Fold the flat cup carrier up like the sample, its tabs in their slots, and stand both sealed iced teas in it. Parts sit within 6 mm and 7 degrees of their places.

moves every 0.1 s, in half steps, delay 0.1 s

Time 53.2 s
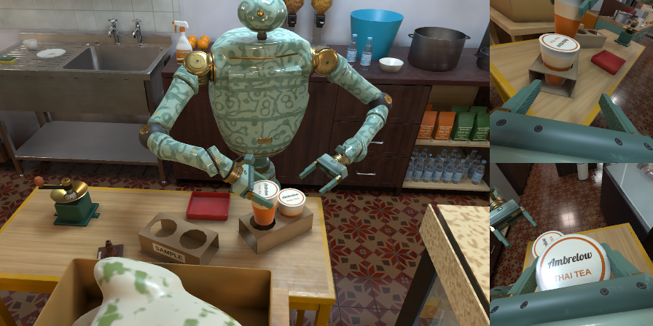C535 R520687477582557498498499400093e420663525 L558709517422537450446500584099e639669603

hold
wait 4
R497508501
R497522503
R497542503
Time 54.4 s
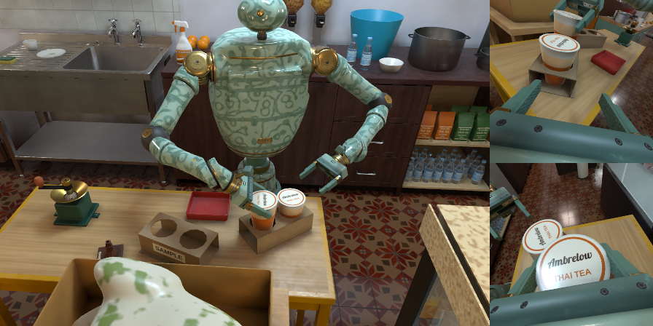C535 R520699477582557498498500400093e422667528 L558709517422537450446500584099e639669603

R497532503
R497520503
R499512502500500500511
R500508500
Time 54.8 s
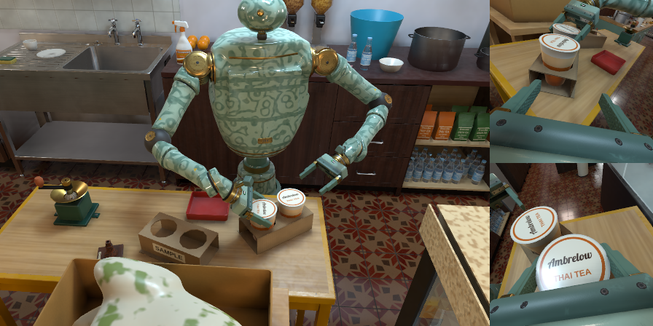C535 R519707477582557498498500400093e423670530 L558709517422537450446500584099e639669603

hold
hold
hold
hold
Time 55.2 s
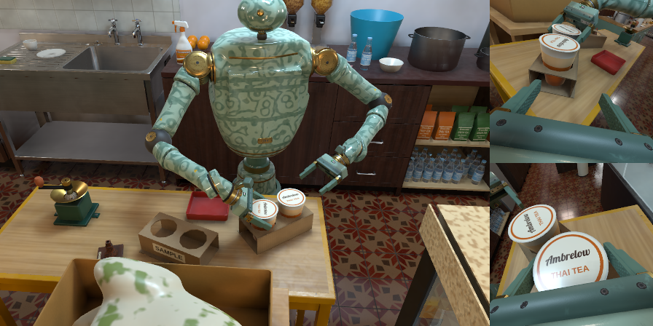C535 R520708477582557498498500400104e423671530 L558709517422537450446500584099e639669603

R489490500
R476480501
R457462501
R444450502
